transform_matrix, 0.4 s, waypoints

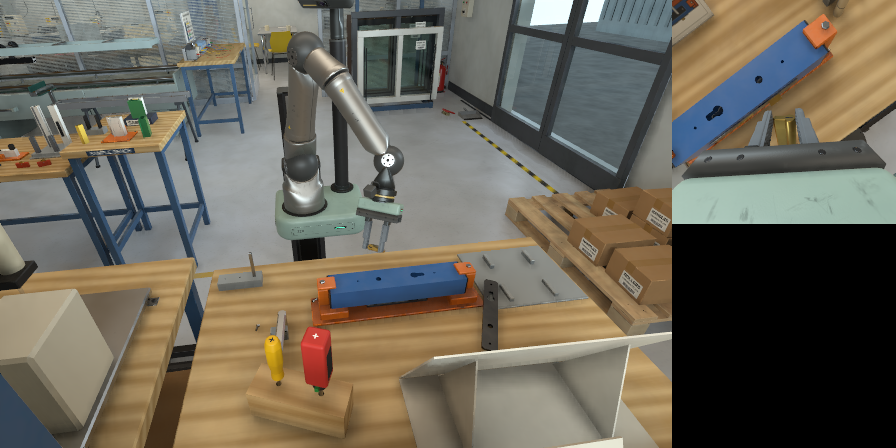R 447 169 123, 38 -24 -89, -53 -85 0, 32. Base. Camera 1235 -1 716, -83 8 -54, 12 99 -4
matrix: 0.759 -0.529 0.379 0.447 -0.473 -0.849 -0.238 0.169 0.448 0.001 -0.894 0.123; gripper: 0.032
base: 0.000 0.000 0.000

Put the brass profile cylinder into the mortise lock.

matrix: 0.624 -0.243 0.743 0.482 -0.159 -0.970 -0.183 0.208 0.765 -0.005 -0.644 0.161; gripper: 0.023
